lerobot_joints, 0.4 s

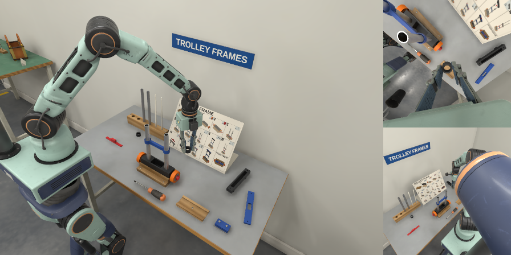R joints 51 35 13 99 -11 46 -93, 415 -340 274, 1 -1 -100, 86 -50 1, 28. Torso joints 436. Base. Camera -261 -759 974, 69 41 -60, 55 -83 6
{"j1.pos": 51.5, "j2.pos": 34.9, "j3.pos": 13.5, "j4.pos": 99.0, "j5.pos": -10.9, "j6.pos": 46.4, "j7.pos": -92.6, "grip.pos": 20, "t1.pos": 436.2, "forward.pos": 0.0, "left.pos": 0.0, "turn_left.pos": 0.0}

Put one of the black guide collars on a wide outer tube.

{"j1.pos": 46.4, "j2.pos": 21.3, "j3.pos": 16.5, "j4.pos": 108.3, "j5.pos": -7.7, "j6.pos": 51.2, "j7.pos": -85.9, "grip.pos": 12, "t1.pos": 436.2, "forward.pos": 0.0, "left.pos": 0.1, "turn_left.pos": 0.0}
